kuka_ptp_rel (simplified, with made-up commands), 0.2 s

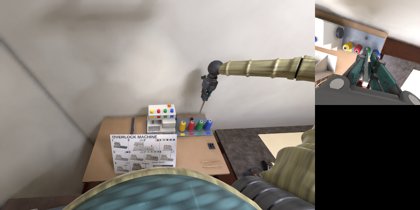R joints 130 66 34 105 101 69 -141, 675 -499 344, -1 0 -100, -18 -98 0, 9. Torso joints 831. Base. Head -13 46. Camera 129 -19 921, 68 -16 -72, -22 -97 0

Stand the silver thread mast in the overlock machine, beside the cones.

PTP_REL {A1 -4.86, A2 -4.19, A3 1.13, A4 -4.30, A5 1.82, A6 -3.52, A7 -0.94}
GRIP(0.0)
